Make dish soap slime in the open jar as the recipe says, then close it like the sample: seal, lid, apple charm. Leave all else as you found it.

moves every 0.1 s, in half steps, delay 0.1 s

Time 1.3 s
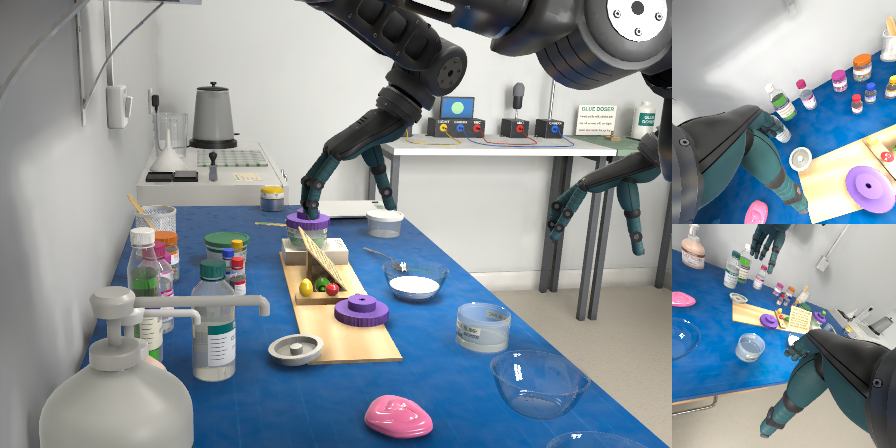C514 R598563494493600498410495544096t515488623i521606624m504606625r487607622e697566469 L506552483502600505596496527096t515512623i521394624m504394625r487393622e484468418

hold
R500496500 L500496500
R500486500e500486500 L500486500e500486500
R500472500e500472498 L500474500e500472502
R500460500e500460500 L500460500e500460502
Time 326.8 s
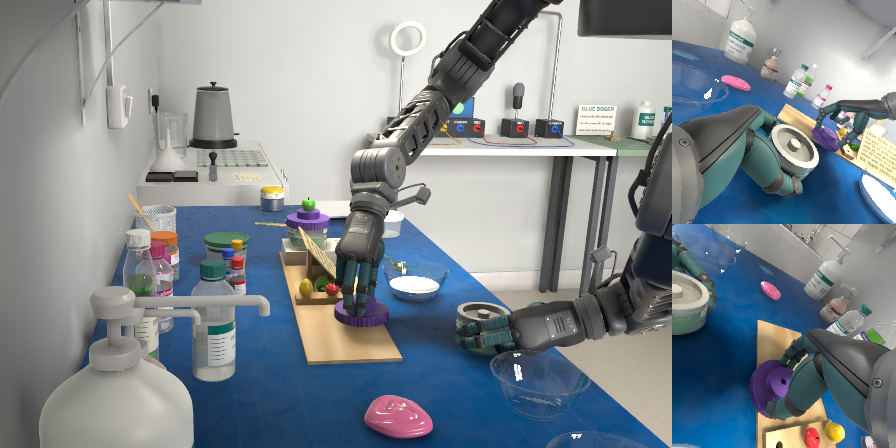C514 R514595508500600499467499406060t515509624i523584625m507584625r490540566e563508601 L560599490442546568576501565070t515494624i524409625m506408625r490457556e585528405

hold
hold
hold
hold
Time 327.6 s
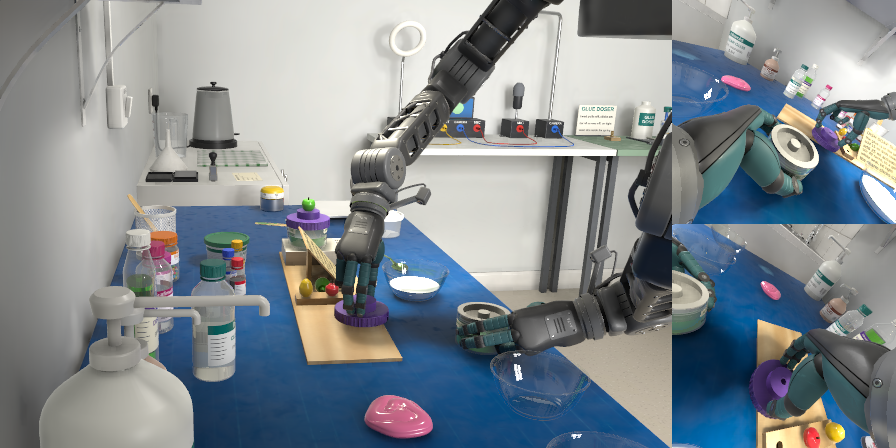C514 R514595508500600499467499406060t515509624i524584625m507584625r490540566e563508601 L560599490442546568576501565070t515494624i524409625m506409625r490457556e585528405

hold
Rt500505500i499495500m500495500
Rt500504500i500495500m500495500
Rt500504500i500495500
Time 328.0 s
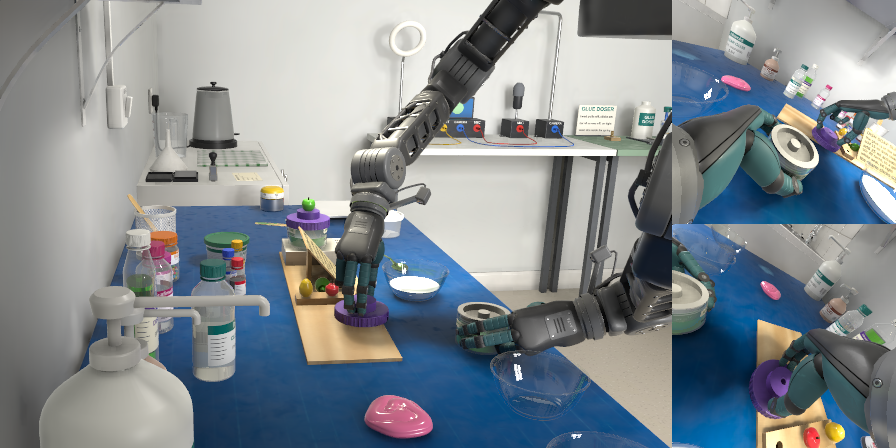C514 R514595508500600499467499406051t515513624i524580625m507579625r490540566e563508601 L560599490442546568576501565070t515494624i524409625m506409625r490457556e585528405

Rt500504500i500495500m500496500
Rt500504500i500495500m500496500
Rt500504500i500495500m500496500
Rt500505500i500495500m500501500
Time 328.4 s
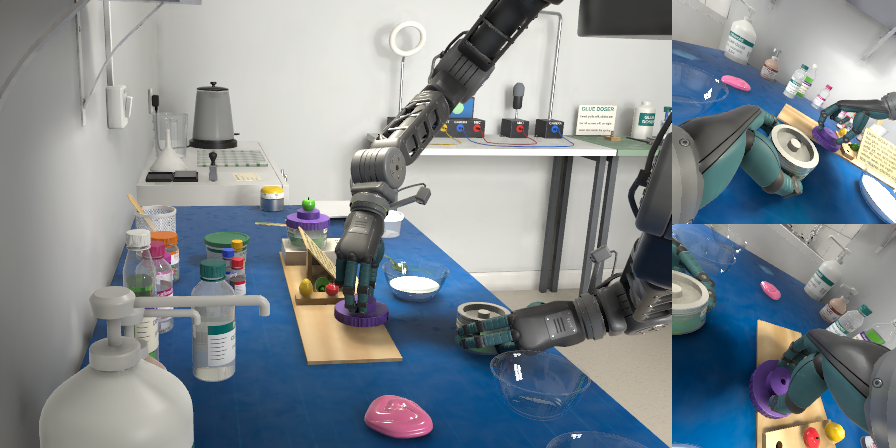C514 R513595508500600499467499406042t515517625i524574625m507574625r490540566e563508601 L560599490442546568576501565070t515494624i524409625m506409625r490457556e585528405

Rt500508499i500497499m500497499
Rt501519496i499492498m499492498r500500497
Rt502528493i498487497m499486496
Rt502528493i498486497r500500497
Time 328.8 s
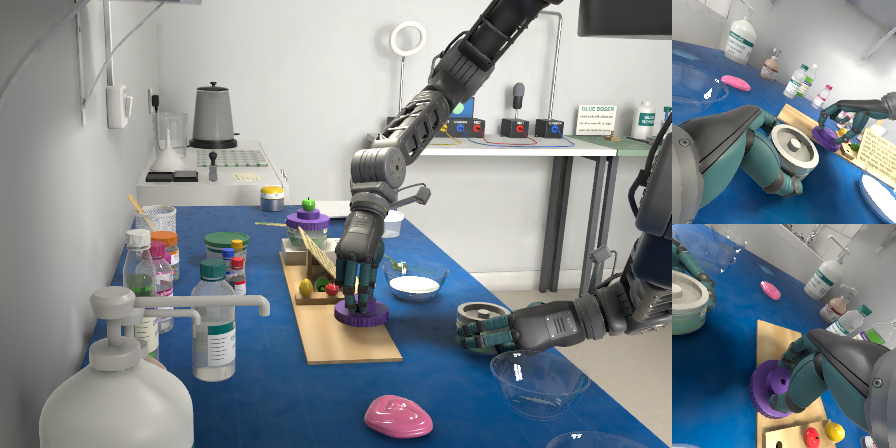C514 R514595508500600499467499406039t515519624i524573625m506573625r490540564e563508601 L560599490442546568576501565070t515494624i524409625m506409625r490457556e585528405

Rt502528492i498484496m500485495r500500497
Rt502524494i499487497m500488496
Rt501520495i499489498m500490497r500500497
Rr500501497
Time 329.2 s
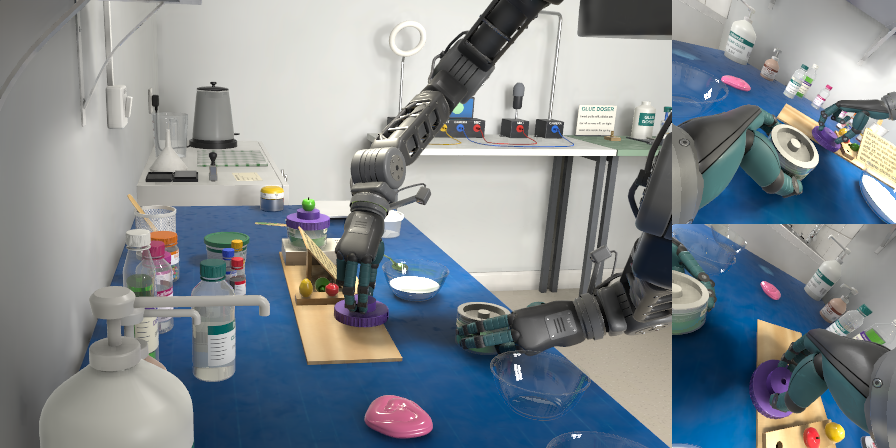C514 R513595508500600499467499406038t515519624i524572625m506573625r490540561e563508601 L560599490442546568576501565070t515494624i524409625m506409625r490457556e585528405

hold
Ri499490498r500501497
hold
hold
